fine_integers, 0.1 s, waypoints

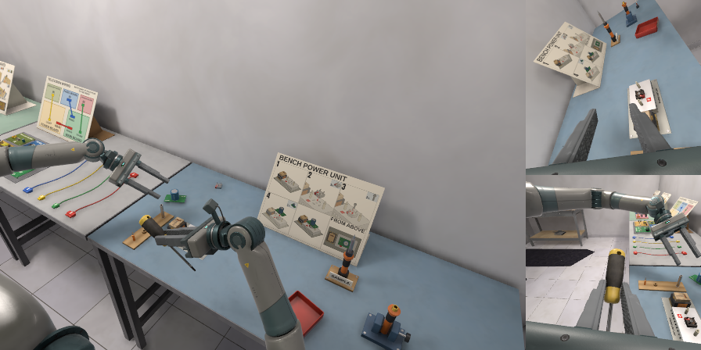R 461 -41 280, -5 91 -42, 98 -3 -19, 26. L 712 188 192, 29 -79 -53, -91 -6 -41, 57. Base. Camera -12 -510 938, 75 32 -58, 42 -91 5
46079,-4063,28035,-15925,-13691,-8187,2627,71201,18763,19188,16267,-18881,12867,5651,0,0,0

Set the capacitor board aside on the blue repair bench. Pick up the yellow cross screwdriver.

46015,-4021,28124,-15928,-13689,-8189,1663,65095,15909,22954,12695,-21471,13388,5651,-31,-27,1
